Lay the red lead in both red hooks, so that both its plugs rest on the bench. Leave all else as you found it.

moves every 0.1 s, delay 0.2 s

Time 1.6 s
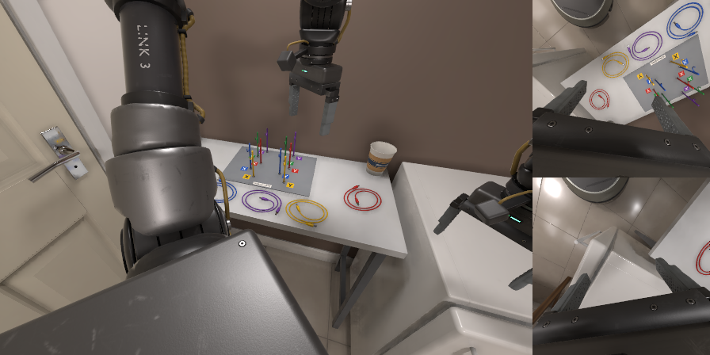C539 R594587303500600500452500588110e580500239 L524553369500600500452500588110e463478346

hold
R500503500 L500502500
R500509500e500509500 L500509500e500509500
R500518500e500518500 L500519500e500518500
R500526500e501525500 L500527500e500525501
R500528500e502525500 L500528500e499526503
R500525500e501524500 L500524499e499524502
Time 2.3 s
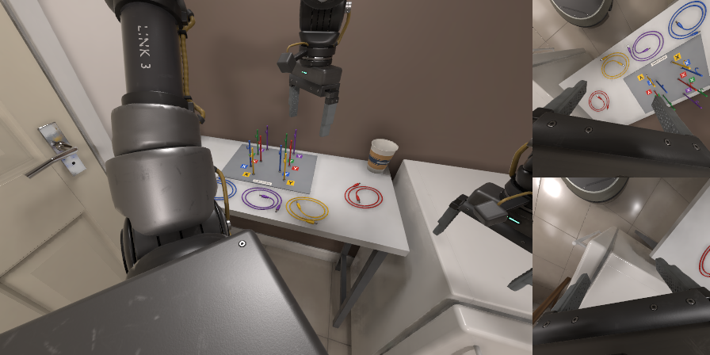C539 R594587303500600500452500588110e580500239 L524554369500600500452500588110e463479347

R500523499e500523500 L500522499e500523500
R500519499e499521499 L500519499e501521498
R500515499e498518499 L500515500e501518496
R500506500 Le501510497
L500501500
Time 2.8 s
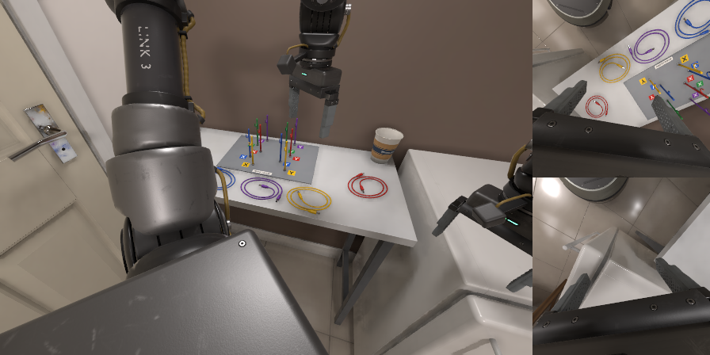C539 R594588303500600500452500588110e580500239 L524554369500600500452500588110e463478347

hold
hold
R500501500
L501501500500501500493
L507503501501507499500
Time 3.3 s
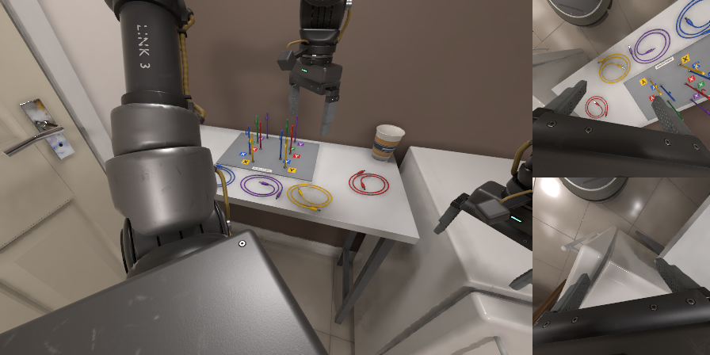C539 R594586303500600500452500588110e580500239 L524553369500600500452500588110e463478346

L515506502503516498483
L524509503505526496500e510508512
L530512503506533496488e511513517
L534514504507538496500e515513517
L536515505509540496488e518513515
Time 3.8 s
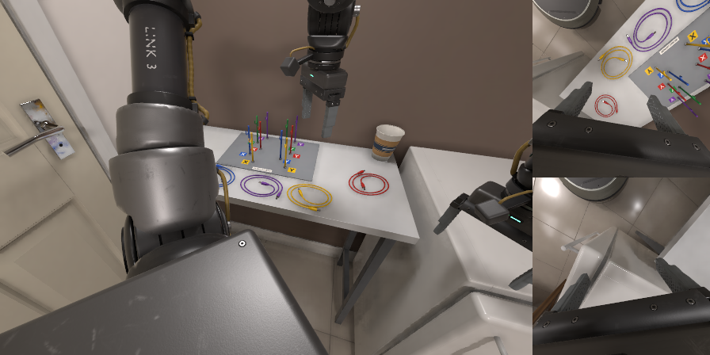C539 R594586303500600500452500588110e580500239 L531555370504600504476497597086e466479348

L538514505510541497500e521514516
L538515505511542498488e524513514
L538515505512542500500e527512511
L538515505512541502488e529511508
L538515505513541504500e532513508
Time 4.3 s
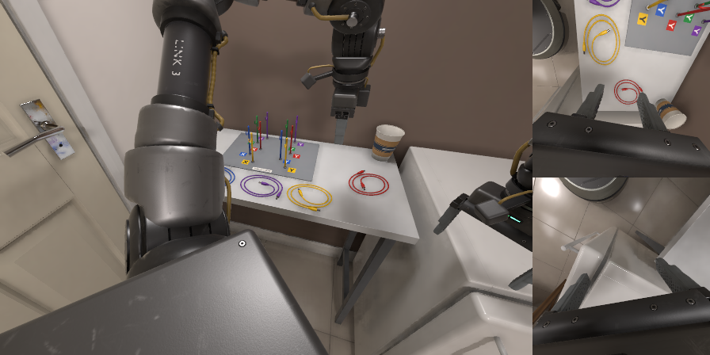C539 R594587303500600500452500588110e580500239 L548563372514598513542482589057e475486356

L538515505514541505487e533513505
L537517505514540506500e535515505
L536519505514539508491e536515502
L533525504513537509500e538519504
L529533504511532510500e537523505
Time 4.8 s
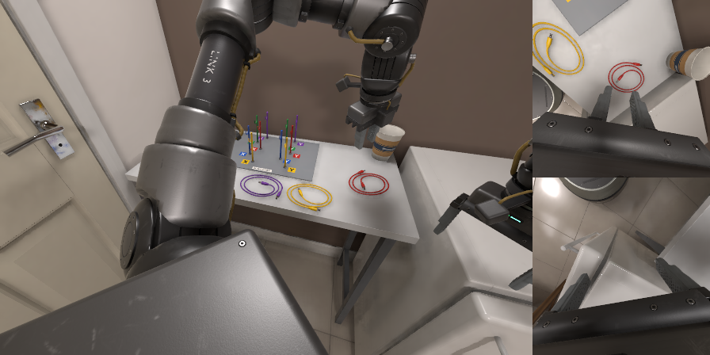C539 R594586303500600500452500588110e580500239 L568572375518595525592475530022e495493359

L520540503508522509500e532527507
L510544502505512507500e526529509
L503543500502505505500e519528510
L500540500501501504500e516527509
L499534500500499503500e513524507
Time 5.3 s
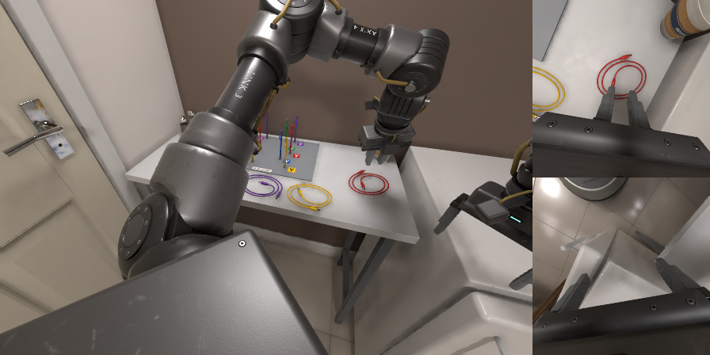C539 R594587303500600500452500588110e580500239 L577588376514594530599486495022e508503361

L499529500500499503500e511521506
L499517500e507513504
L499508500
hold
hold
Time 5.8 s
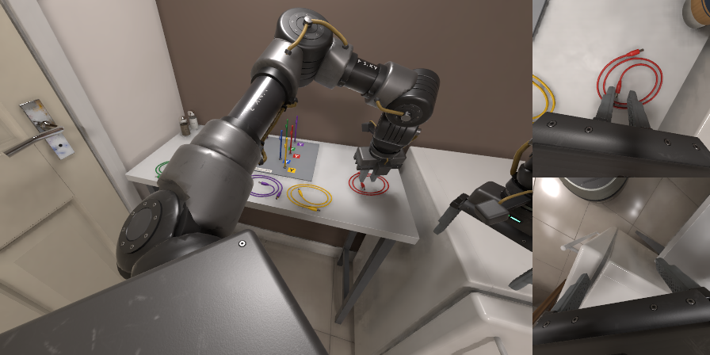C539 R594587303500600500452500588110e580500239 L577603376510595530600491495022e514514365

hold
L500501500
L500502501500500501500
L500504502
L500505503501501502500e503506501
L499506503e503508502
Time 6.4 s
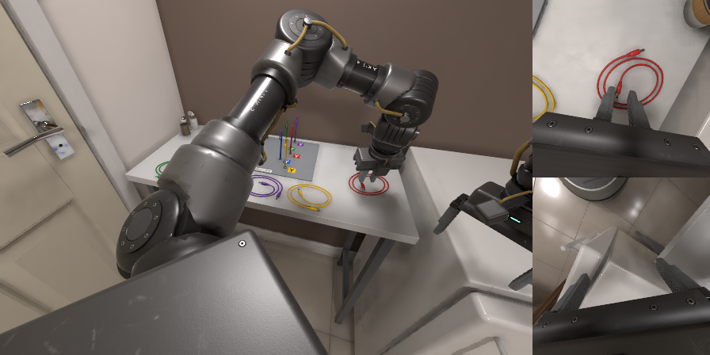C539 R594587303500600500452500588110e580500239 L577603377510595530600491495022e515515365

L499505504500500502500e503508502
L500504504500500502500
L500505503
L500506501
L500506500
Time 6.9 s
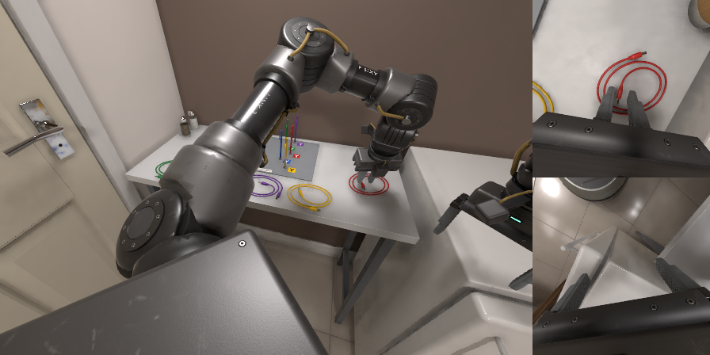C539 R594587303500600500452500588110e580500239 L577605378507595531600495495022e516518365

L500506500
L500506500
L500506499
L500506499
L500506500
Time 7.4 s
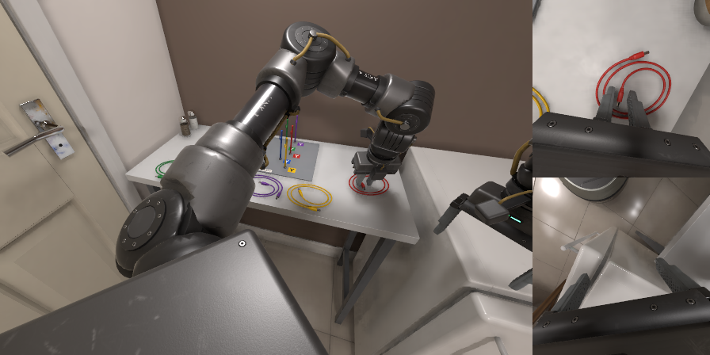C539 R594587303500600500452500588110e580500239 L577609379506595531600495494022e517519366

L500505500
L499500500
hold
L500500500
hold
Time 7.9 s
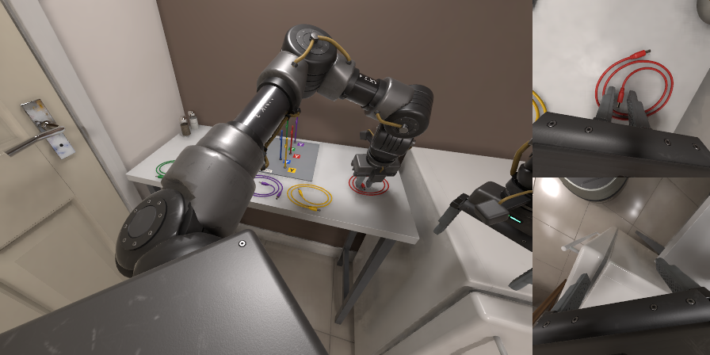C539 R594587303500600500452500588110e580500239 L576610379506595531600495494022e517520366

hold
hold
L500500500500500500478
hold
hold
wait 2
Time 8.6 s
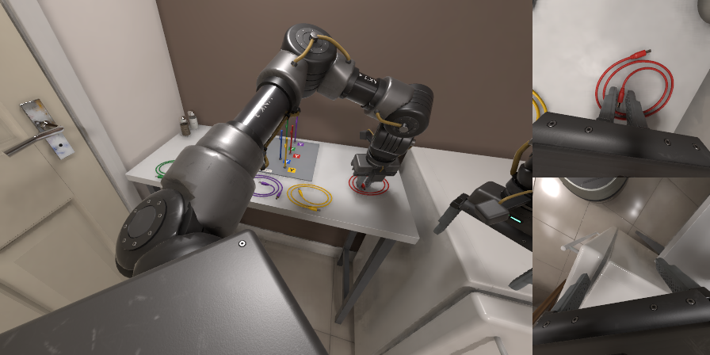C539 R594587303500600500452500588110e580500239 L576610379506595531600495494009e517520366

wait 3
L499486500500502499500
L498470501501505499500
L495455505502510501500
L490449510503515504500
L483448518503521508500
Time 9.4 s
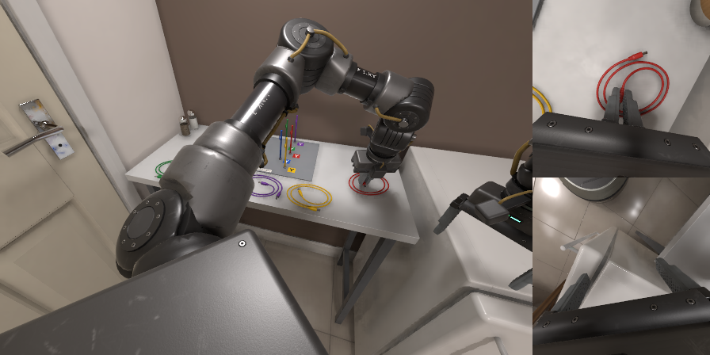C539 R594587303500600500452500588110e580500239 L576602379508595531599494490008e513514365

L476450526504526512500
L470457530504529516500
L467464532504530518500e483474489
L465474531504529520500e489476487
L462481531503528522500e493482489
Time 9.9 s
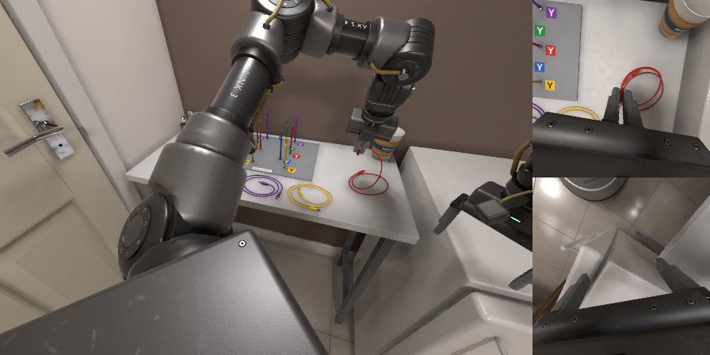C539 R594587303500600500452500588110e580500239 L567581388506594533589510456008e504502363

L458489531502526524500e496491494
L456496530501524524500e498498499
L457502527500521524500e500502501
L460505523499519523500e502504502
L466507518498515520500e503505503
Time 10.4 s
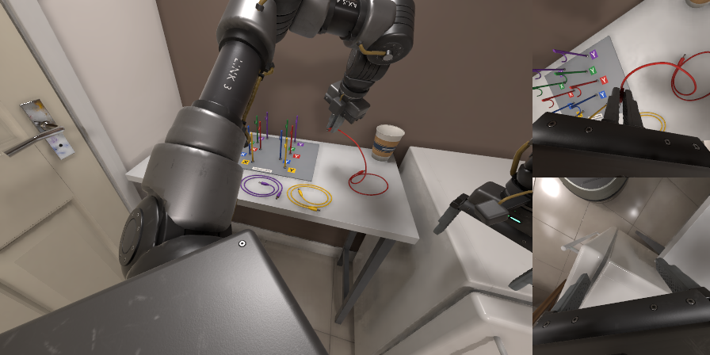C539 R594587303500600500452500588110e580500239 L546573405486591538547540422008e500495359

L473506514498511516500
L484504508499506509500
L493501503
hold
hold
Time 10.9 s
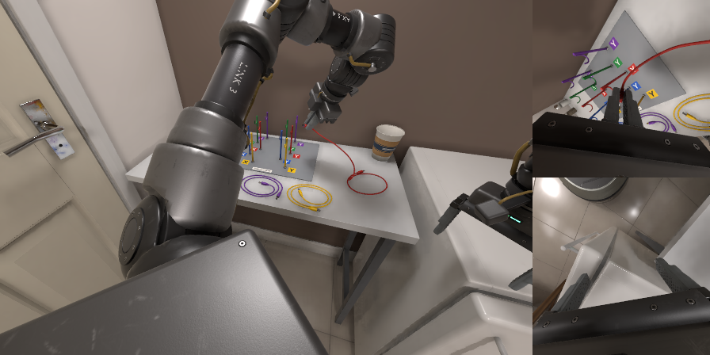C539 R594587303500600500452500588110e580500239 L532575412470587540519547414008e501497360

hold
L494502503e496498500
L485504506e491496500
L477505509
L472504510501500500500
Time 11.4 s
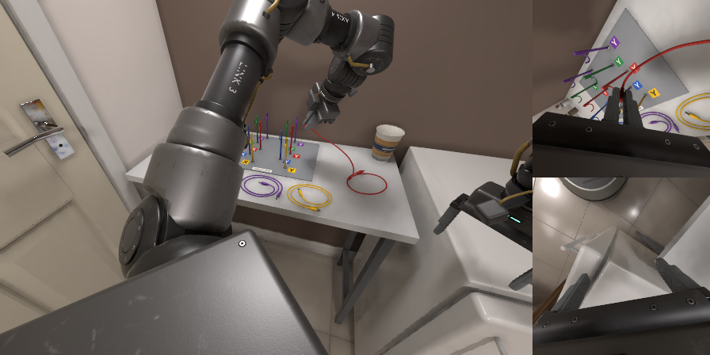C539 R594587303500600500452500588110e580500239 L531576413470587540519547414008e499496360

L468503510
L466501510500500501500e475494502
L465500510e475493500
L465499510
L465499510
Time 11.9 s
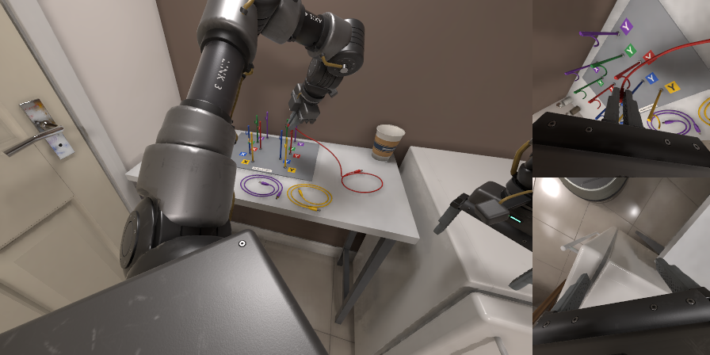C539 R594587303500600500452500588110e580500239 L516577418470586541519547414008e487494362

L464500511
L464500511
L464500510e475496498
L465499510e476495496
L465499510
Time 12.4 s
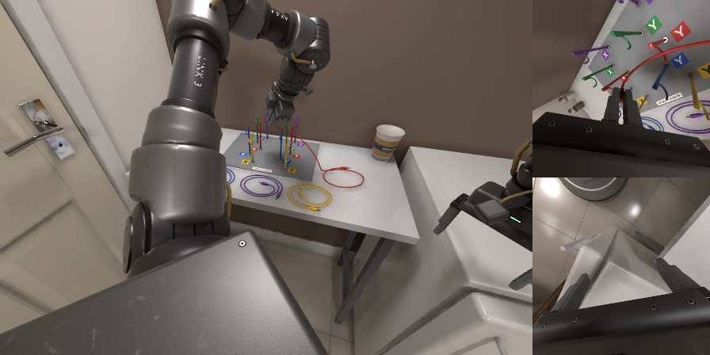C539 R594587303500600500452500588110e580500239 L499578423470586540519547414008e472494363

L466502510499499497500
L466506510498499494500
L468509510497498490500
L469512510496498488500
L469518510495497486500
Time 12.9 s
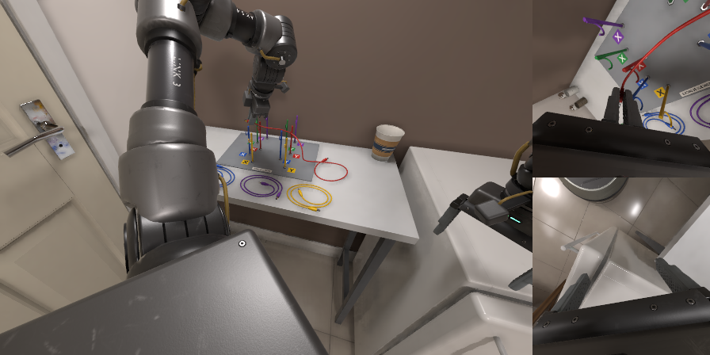C539 R594587303500600500452500588110e580500239 L482579428474589538522544413008e455497363

L469524511494497484500
L470530512493497483500
L471532512493497482500
L471532512493496482500
L471529512493497483500
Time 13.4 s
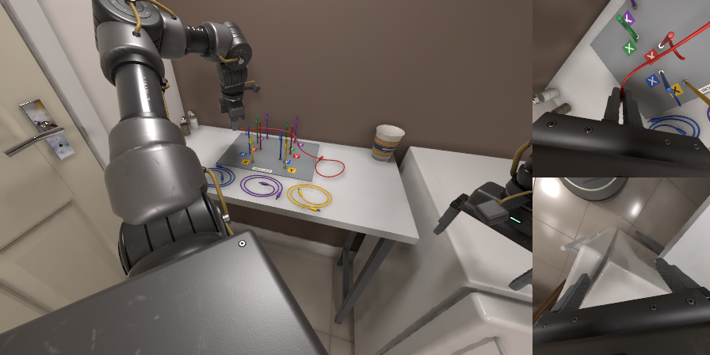C539 R594587303500600500452500588110e580500239 L469588433494595530535530411008e437509364

L471526512493497485500
L471524512493497486500
L474521511495497489500
L479519509496498492500
L486515505
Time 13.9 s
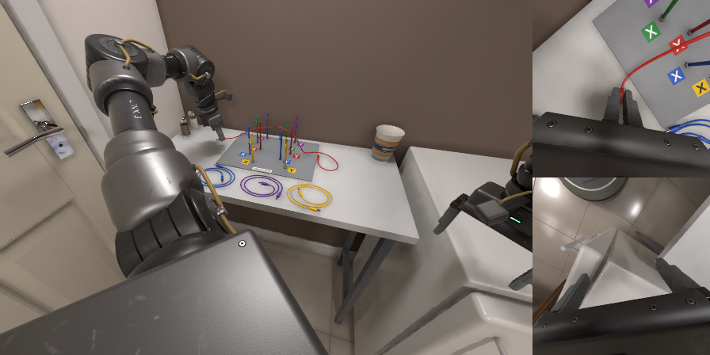C539 R594587303500600500452500588110e580500239 L453604439522596517545505411008e425526367

L491510503
L496505501500500500500
hold
hold
hold
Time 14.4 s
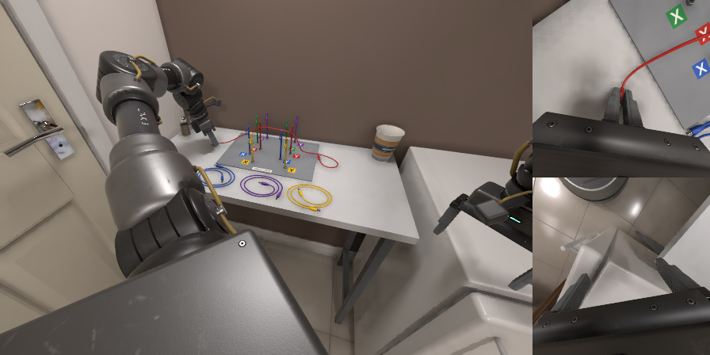C539 R594587303500600500452500588110e580500239 L448609442527595514546500411008e426530368

hold
hold
hold
L500499499500500500518
hold
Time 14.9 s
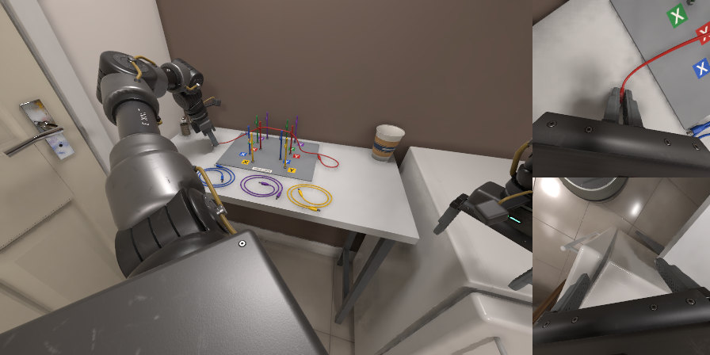C539 R594587303500600500452500588110e580500239 L448609442527595514546500411008e426530368

hold
L500500500
hold
L500500500
L500494500
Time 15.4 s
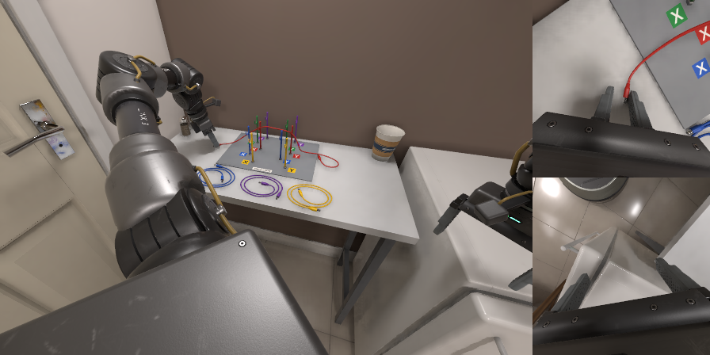C539 R594587303500600500452500588110e580500239 L448609442527595514546500411026e426530368

L500483500
L500470500500500500504
L500461499
L500453499500500500514
L501447499
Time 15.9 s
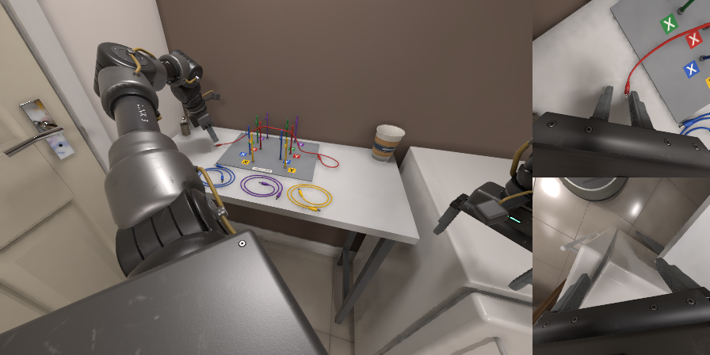C539 R594587303500600500452500588110e580500239 L447600442527595514547500411030e428524367

L501445499500500500514
L501447499
L500452500500500500524
L500459500
L500470500
